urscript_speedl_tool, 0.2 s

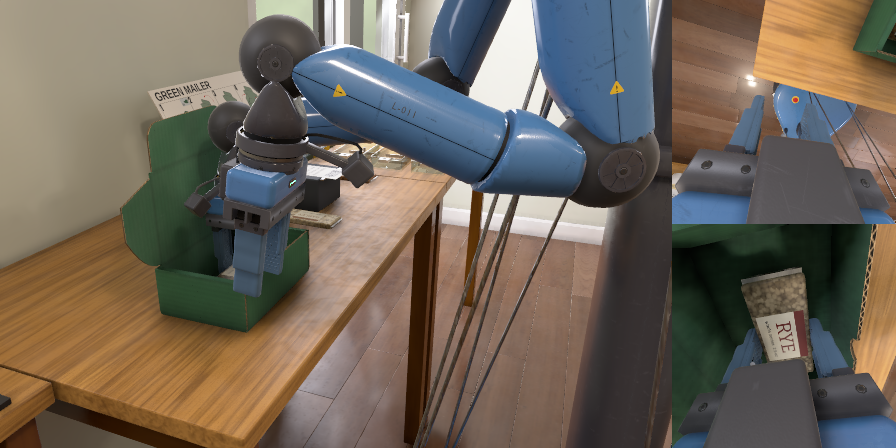R -145 397 833, 1 100 0, 93 -1 -36, 57. L -82 271 561, -14 99 4, 30 0 95, 45. Base. Camera 439, 0 36 93, 100 0 0

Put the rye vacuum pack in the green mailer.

speedl(in_tool([0.000, -0.002, 0.044, 0.01, 0.01, 0.00]), a=5) # right
rq_move(136) # right
speedl(in_tool([0.000, 0.000, 0.000, 0.00, 0.00, 0.00]), a=5) # left
rq_move(132) # left
set_base([0.000, 0.000, 0.00])
